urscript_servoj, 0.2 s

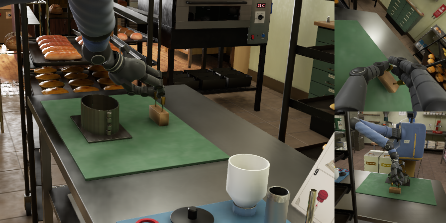R joints 111 45 -124 118 -31 -41 -168, 896 -174 98, 80 17 -57, 47 -76 45, 0, tips 0 -14 176, 15 4 175, -15 13 179. Torso joints 618. Camera 149 -1361 495, 53 79 -31, 84 -55 4
servoj([1.9347, 0.7884, -2.1607, 2.0555, -0.5463, -0.7069, -2.9319])
rq_move(255)
set_thumb([0.000, -0.014, 0.176])
set_index([0.015, 0.004, 0.175])
set_middle([-0.015, 0.013, 0.179])
set_torso([0.618])

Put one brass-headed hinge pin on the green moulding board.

servoj([1.9719, 0.7867, -2.1610, 2.0625, -0.5776, -0.6847, -2.9005])
set_thumb([0.000, -0.005, 0.173])
set_middle([-0.015, 0.003, 0.175])
